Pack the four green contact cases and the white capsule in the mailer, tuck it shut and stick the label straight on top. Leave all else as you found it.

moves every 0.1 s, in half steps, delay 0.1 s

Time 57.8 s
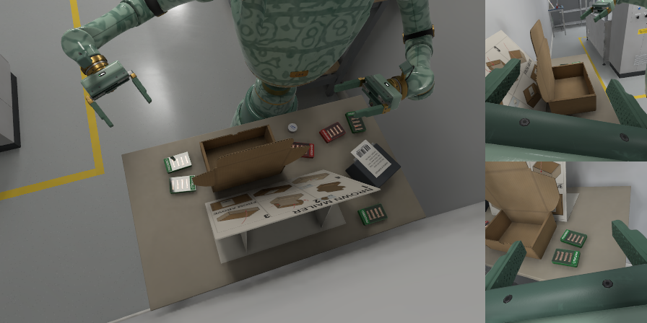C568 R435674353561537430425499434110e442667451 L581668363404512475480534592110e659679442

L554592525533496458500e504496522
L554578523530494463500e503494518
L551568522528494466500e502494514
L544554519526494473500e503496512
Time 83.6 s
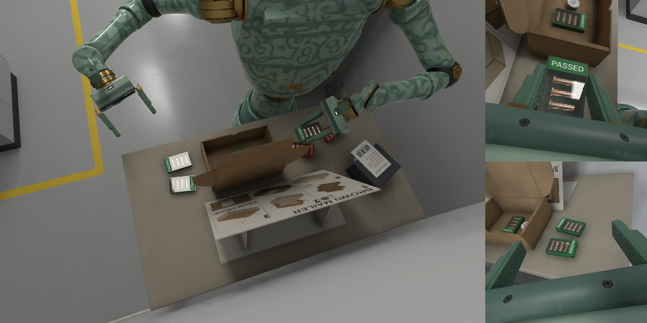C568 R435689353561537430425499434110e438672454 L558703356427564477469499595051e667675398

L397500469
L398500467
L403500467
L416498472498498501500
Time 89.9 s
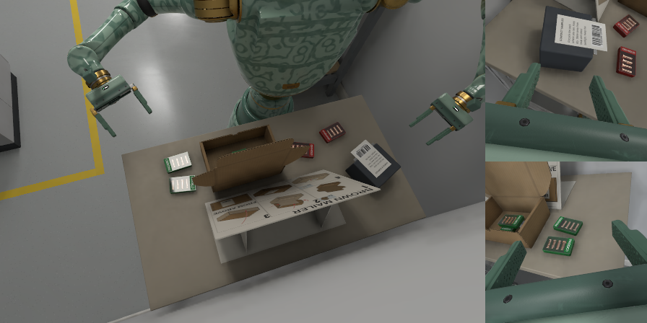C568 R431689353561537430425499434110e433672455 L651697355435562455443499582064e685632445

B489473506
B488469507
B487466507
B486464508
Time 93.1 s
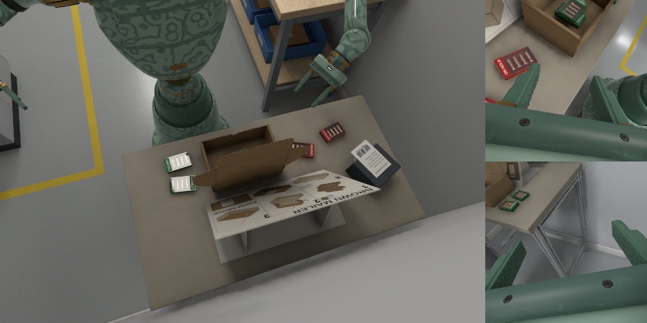C568 R345689352571537440435499424110e333672453 L563697384442562447432499573064e584632478

E518491
E547475
E581458
E607444
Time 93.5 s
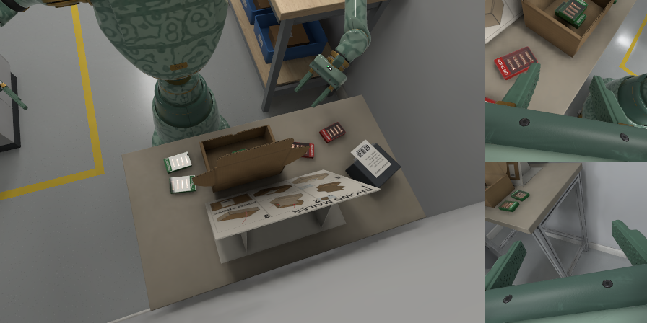C568 R345689352571537440435499424110e333672453 L563697384442562447432499573064e584632478

E619438
E612441
E587454
E552473
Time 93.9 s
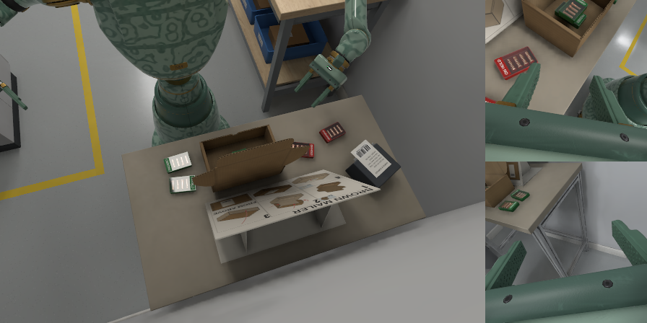C568 R345689352571537440435499424110e333672453 L563697384442562447432499573064e584632478

hold
hold
hold
hold
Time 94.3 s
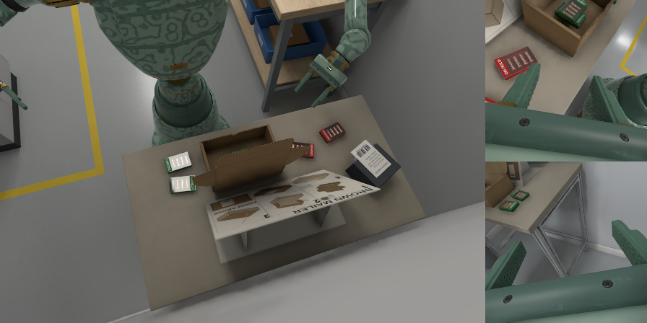C568 R345689352571537440435499424110e333672453 L563697384442562447432499573064e584632478

hold
hold
R526506491500494503500
R556512484501488506494
R579516476503484507500
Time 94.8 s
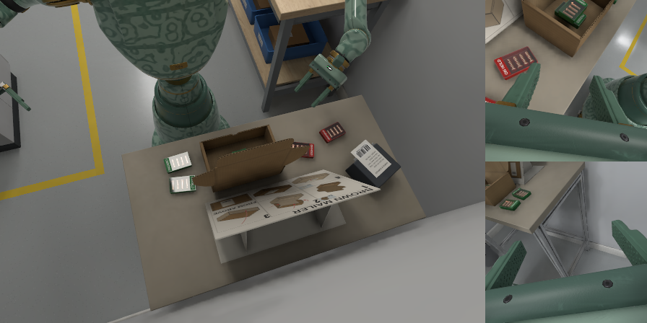C568 R349690351572538442438499422110e333672452 L563696384442562447432499573064e584632478

R594520472504482508490
R600520471503480510500
R600522471503478510496
R600522471503478510500
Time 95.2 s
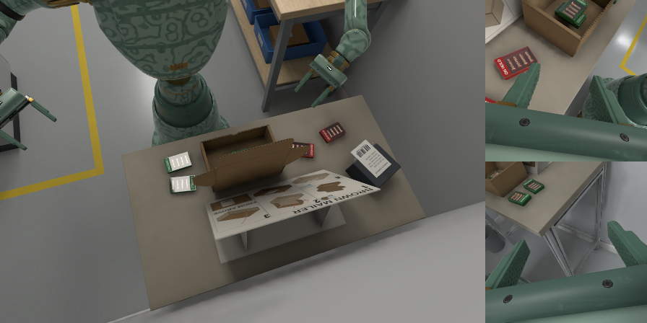C568 R370694345577544453450497414096e330673444 L563697384442562447432499573064e584632478

R600522471503478510496
R600522471503478510500
R601522469503478510496
R601520469503478510500
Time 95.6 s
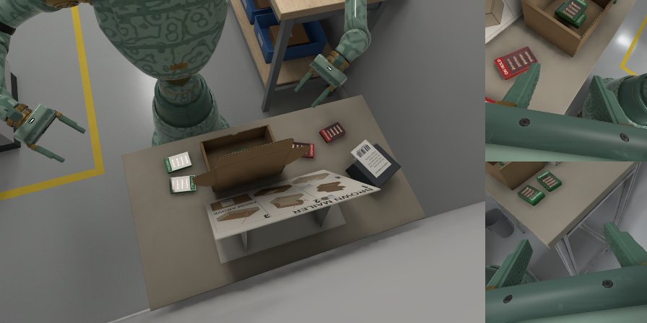C568 R392700338580550468465496406088e327673428 L563697384442562447432499573064e584632478

R600520471503478510496e507500394
R597522471502480511500e521508395
R598522470502480511496e537518396
R598520470501478508500
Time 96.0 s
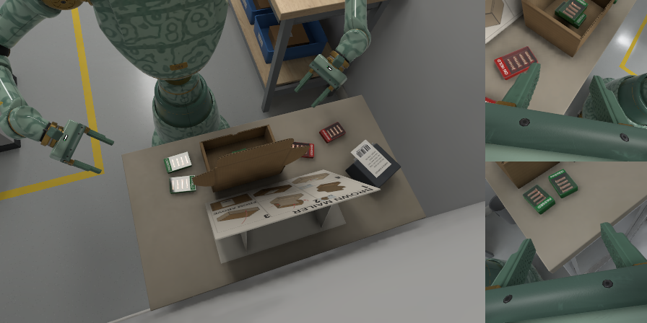C568 R414705332580557482481496402080e328674405 L563697384442562447432499573064e584632478

R600520471501478508496
R598522470503480510500
R599520468503480510496
R598520470502478511500
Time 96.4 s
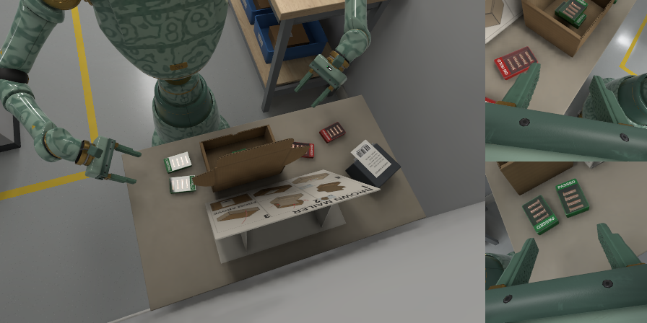C568 R436710326578563497497498400072e343680384 L563697384442562447432499573064e584632478

R597520471502480511500
R582516475501484508500
R563512481501486506500
R534506490
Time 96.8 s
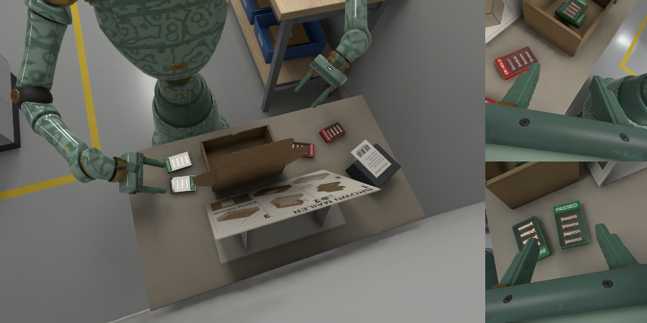C568 R455714320573568509512500401072e363682368 L563697384442562447432499573064e584632478

R511502498499498502497
R500500500500500500497
hold
hold
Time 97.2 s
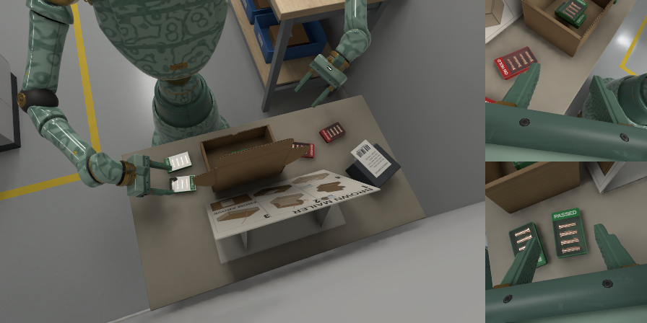C568 R458715319572568511514500401069e368682365 L563697384442562447432499573064e584632478

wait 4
R499498502
hold
hold
hold
R512516504500502500500
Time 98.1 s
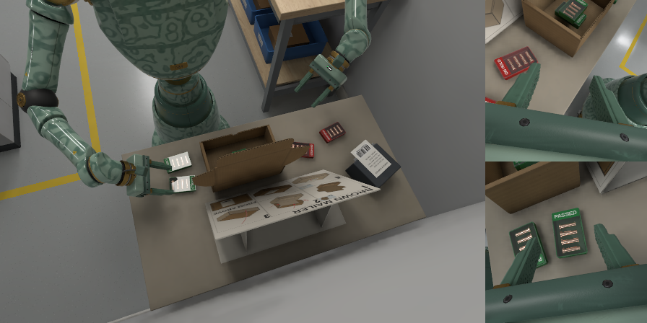C568 R458715319572568511514500401069e368682365 L563697384442562447432499573064e584632478

R525534506
R534546507500502500500e532526511
R535548506e536528511
R530546507
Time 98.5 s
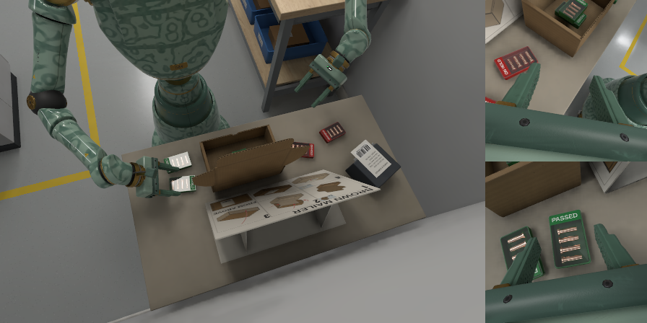C568 R463722320573568510513501401069e372685366 L563697384442562447432499573064e584632478

R522536504
R510520503
hold
hold
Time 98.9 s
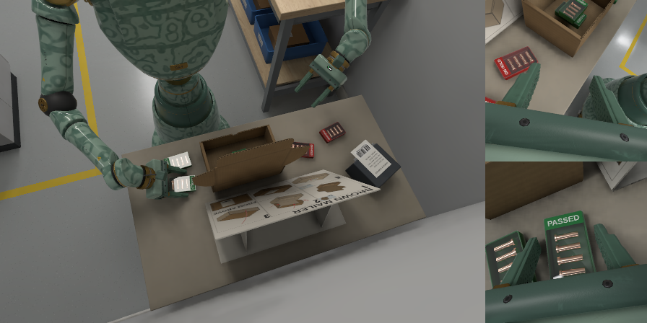C568 R467729321573568510513501401069e377688368 L563697384442562447432499573064e584632478

R500498500499502502460
R500498500500502500460
R499498502500500500460
R499500502500500500490
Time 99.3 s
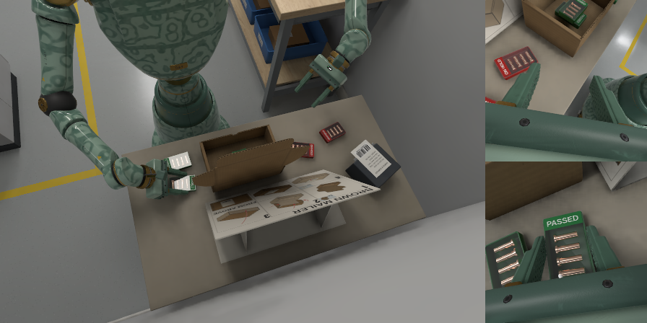C568 R467729321573568509512500401051e377688368 L563697384442562447432499573064e584632478

R500500500500500500490
R500500500500500500490
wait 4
R493472500
R490442500
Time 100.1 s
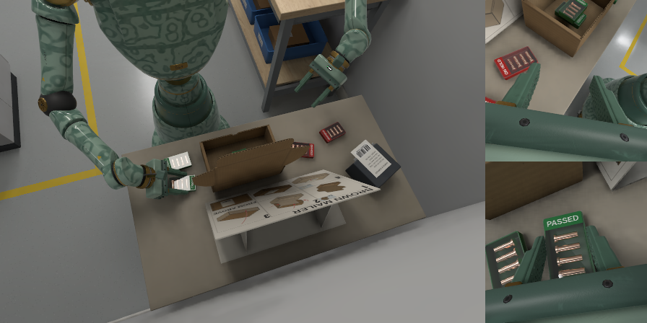C568 R467729321572569509512500401051e377688368 L563697384442562447432499573064e584632478

R496414509500498500500
R509404521500494500500
R537416534500490500500
R566438545501486498500
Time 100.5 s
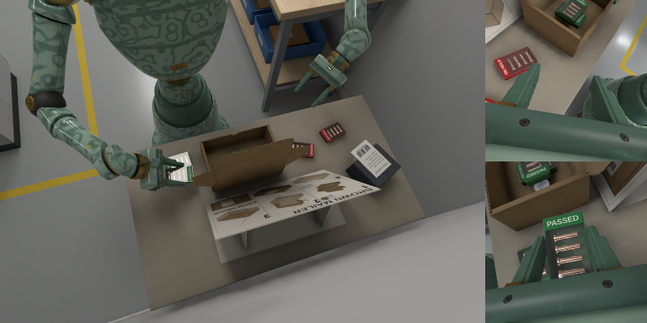C568 R468710324572569510514500401051e373683364 L563696384442562447432499573064e584632478

R588462546501486498500e564498482
R597480540500486500500e579502486
R601490538500488500500
R599496537498488499500
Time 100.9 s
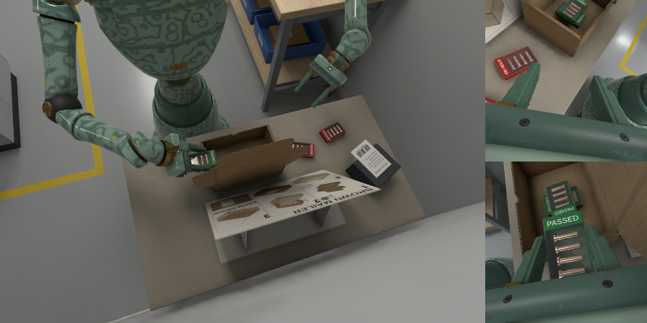C568 R487703334570569519525501403051e385681360 L563697384442562447432499573064e584632478

R584498531498490499500
R564498524500494500500
R533498512500496500500
R509500504
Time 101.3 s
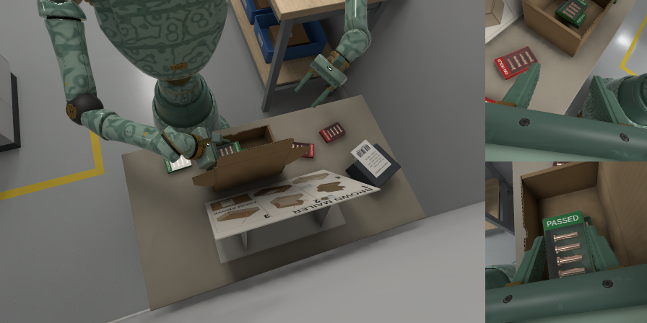C568 R504703340569569523531501405051e401680359 L563697384442562447432499573064e584632478

hold
hold
R518514506
R539532511
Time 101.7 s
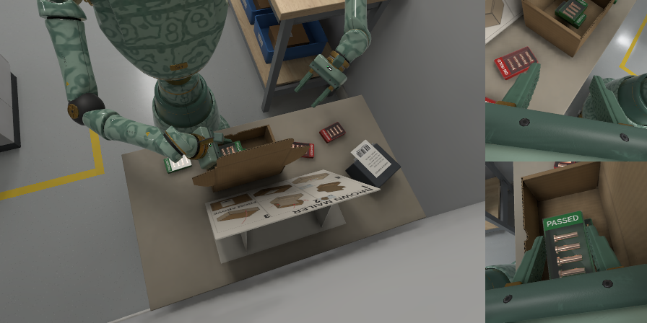C568 R505704340569568523532500405051e403679359 L563697384442562447432499573064e584632478

R556548515
R558558515498502499500
R541560512
R517550507498500499513e522516524
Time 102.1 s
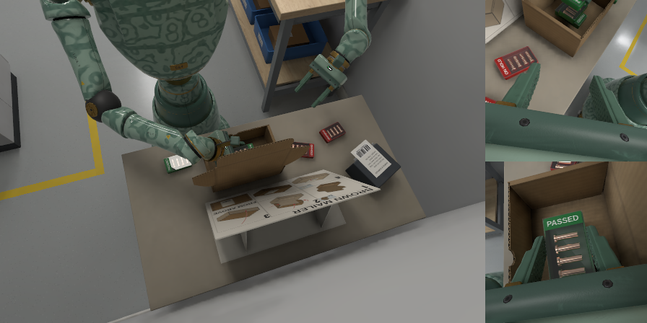C568 R516715343569568524532501405051e413681362 L563697384442562447432499573064e584632478

R502528501e510512514
hold
hold
hold
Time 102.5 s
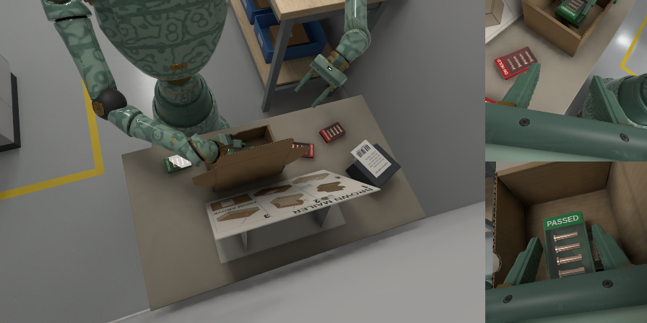C568 R517720343569568523532500405064e416683365 L563697384442562447432499573064e584632478

hold
R494472498
R482444494
R455434487
R427440482502500501503
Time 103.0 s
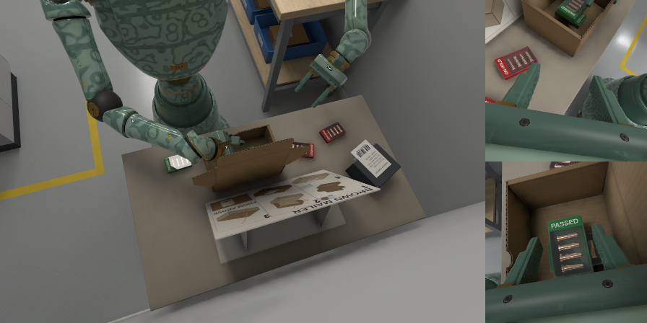C568 R514712342569568523532500405064e413682363 L563697384442562447432499573064e584632478

R405458481
R394484486501498498503e408508498
R391506491e409514511
R391518493501496498503e408512515
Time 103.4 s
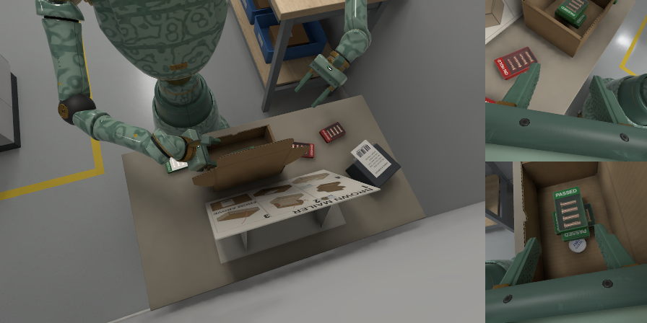C568 R494705338570568523532499405069e396681359 L563697384442562447432499573064e584632478

R390522495e407508520
R390522495503496500504e412502523
R390522495503496500500
R392522496501496498500
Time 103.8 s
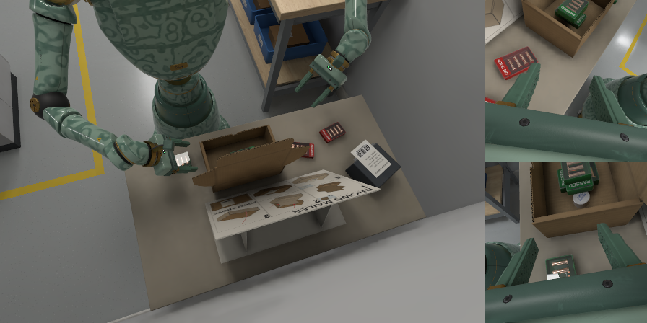C568 R470710337569568525534500406076e375683364 L563697384442562447432499573064e584632478

R406520497
R429514496
R460510498502498501500
hold
